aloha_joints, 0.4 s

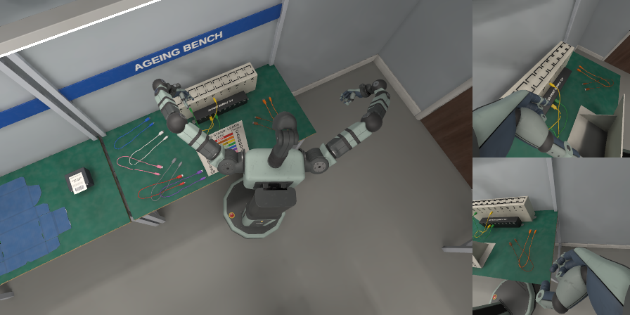R joints 140 49 -14 64 -35 -80 7, 447 -432 1146, -53 60 -60, 82 18 -54, 10, tips 14 23 91, 14 55 91, 6 37 62, -8 34 56. L joints 144 48 -8 70 -4 -79 -16, 450 417 1146, -54 -60 -59, -81 18 55, 60, tips 12 11 103, 13 -88 104, 5 -37 62, -8 -34 55. Torso joints 827. Base. Camera -298 208 2523, 30 -3 -95, -2 -100 2
[2.517, 0.831, -0.145, 1.216, -0.078, -1.371, -0.275, 0.75, 0.012, 0.011, 0.103, 0.013, -0.088, 0.104, 0.005, -0.037, 0.062, -0.008, -0.034, 0.055, 2.449, 0.852, -0.246, 1.111, -0.619, -1.399, 0.121, 0.13, 0.014, 0.023, 0.091, 0.014, 0.055, 0.091, 0.006, 0.037, 0.062, -0.008, 0.034, 0.056, 0.827, 0.000, 0.000, 0.000]

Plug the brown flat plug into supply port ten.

[2.518, 0.833, -0.146, 1.215, -0.078, -1.372, -0.276, 0.75, 0.012, 0.010, 0.103, 0.012, -0.089, 0.104, 0.005, -0.037, 0.062, -0.008, -0.034, 0.055, 2.455, 0.848, -0.253, 1.118, -0.621, -1.395, 0.122, 0.12, 0.014, 0.022, 0.091, 0.014, 0.055, 0.091, 0.006, 0.036, 0.062, -0.008, 0.034, 0.056, 0.827, 0.020, -0.103, -0.123]
